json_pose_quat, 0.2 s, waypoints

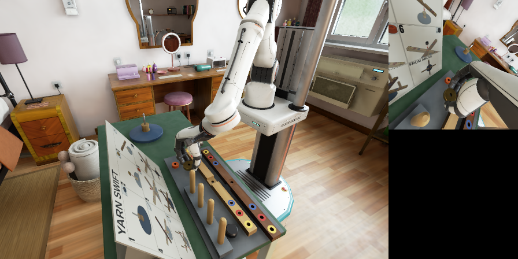R 587 126 68, 1 0 -100, 11 -99 0, 39, tips 22 34 177, 34 94 178, 9 94 178, -14 60 80, -31 60 72. Base. Camera 882 619 577, -47 -71 -53, -84 55 0
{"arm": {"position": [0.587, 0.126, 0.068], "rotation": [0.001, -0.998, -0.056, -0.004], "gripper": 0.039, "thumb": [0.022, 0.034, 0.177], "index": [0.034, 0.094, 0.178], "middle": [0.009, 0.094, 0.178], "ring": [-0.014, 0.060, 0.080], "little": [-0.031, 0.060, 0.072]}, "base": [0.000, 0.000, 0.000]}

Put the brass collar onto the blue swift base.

{"arm": {"position": [0.591, 0.079, 0.092], "rotation": [0.000, -0.998, -0.055, -0.003], "gripper": 0.025, "thumb": [0.022, 0.042, 0.175], "index": [0.033, 0.090, 0.178], "middle": [0.009, 0.091, 0.177], "ring": [-0.015, 0.060, 0.079], "little": [-0.031, 0.059, 0.072]}}
